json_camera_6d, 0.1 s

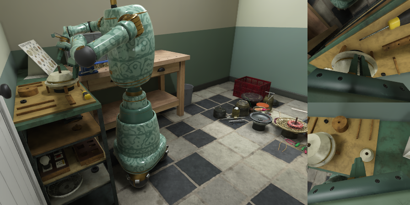R -680 -315 1352, -30 95 -7, -81 -22 55, 0. L -480 -161 1152, -28 84 46, -22 41 -88, 8. Base. Camera 1237, -5 -91 -42
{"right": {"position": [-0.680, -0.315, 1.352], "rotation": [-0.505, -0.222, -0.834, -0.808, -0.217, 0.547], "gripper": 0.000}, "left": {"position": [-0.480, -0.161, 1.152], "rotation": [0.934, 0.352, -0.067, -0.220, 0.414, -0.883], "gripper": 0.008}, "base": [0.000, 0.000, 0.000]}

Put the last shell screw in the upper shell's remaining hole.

{"right": {"position": [-0.680, -0.315, 1.352], "rotation": [-0.505, -0.222, -0.834, -0.808, -0.217, 0.547], "gripper": 0.000}, "left": {"position": [-0.479, -0.160, 1.152], "rotation": [0.933, 0.353, -0.065, -0.220, 0.420, -0.880], "gripper": 0.005}, "base": [0.000, 0.000, 0.000]}
